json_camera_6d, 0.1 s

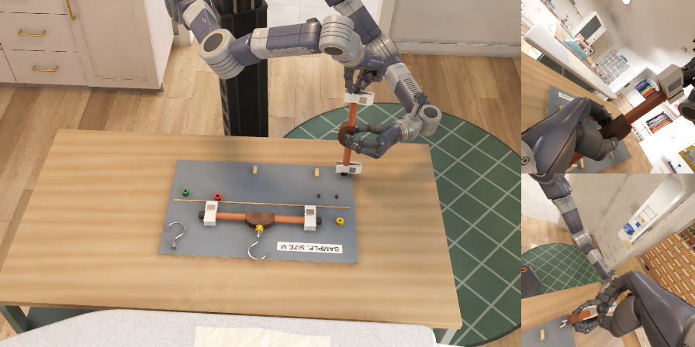R 240 -219 1394, 1 65 76, 78 -49 40, 18, tips 15 25 124, 24 59 125, 7 58 126, -10 40 66, -21 39 59. L 241 -104 1525, -98 -14 13, 19 -73 65, 16, tips 15 -31 124, 24 -62 125, 6 -62 125, -10 -43 55, -22 -42 50. Base. Camera 1266, 0 -65 -76
{"right": {"position": [0.240, -0.219, 1.394], "rotation": [-0.630, -0.586, 0.509, 0.776, -0.488, 0.399], "gripper": 0.018, "thumb": [0.015, 0.025, 0.124], "index": [0.024, 0.059, 0.125], "middle": [0.007, 0.058, 0.126], "ring": [-0.010, 0.040, 0.066], "little": [-0.021, 0.039, 0.059]}, "left": {"position": [0.241, -0.104, 1.525], "rotation": [-0.009, -0.664, -0.747, 0.193, -0.735, 0.651], "gripper": 0.016, "thumb": [0.015, -0.031, 0.124], "index": [0.024, -0.062, 0.125], "middle": [0.006, -0.062, 0.125], "ring": [-0.010, -0.043, 0.055], "little": [-0.022, -0.042, 0.050]}, "base": [0.000, 0.000, 0.000]}

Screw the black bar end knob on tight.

{"right": {"position": [0.240, -0.218, 1.394], "rotation": [-0.493, -0.657, 0.570, 0.870, -0.384, 0.309], "gripper": 0.014, "thumb": [0.016, 0.029, 0.124], "index": [0.024, 0.058, 0.125], "middle": [0.006, 0.055, 0.125], "ring": [-0.010, 0.040, 0.065], "little": [-0.021, 0.039, 0.059]}, "left": {"position": [0.242, -0.103, 1.526], "rotation": [-0.010, -0.663, -0.748, 0.097, -0.745, 0.660], "gripper": 0.002, "thumb": [0.017, -0.059, 0.113], "index": [0.023, -0.051, 0.121], "middle": [0.005, -0.045, 0.117], "ring": [-0.010, -0.044, 0.055], "little": [-0.021, -0.042, 0.050]}, "base": [0.000, 0.000, 0.000]}
